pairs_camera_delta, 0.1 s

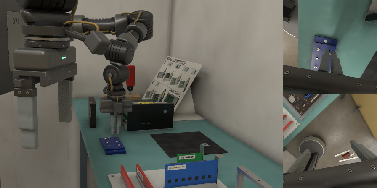R -142 49 456, -4 98 22, -15 21 -97, 110. L -95 133 1071, -4 98 21, 96 -2 27, 7. Base. Camera 411, 4 -98 -21

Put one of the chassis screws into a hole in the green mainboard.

R: position x=+0 y=+0 z=+0 | L: position x=+5 y=-40 z=+16 rotation rx=+0.1 ry=+0.0 rz=+0.1 grip=-7 | base forward=+0 left=+0 turn_left=+0.0
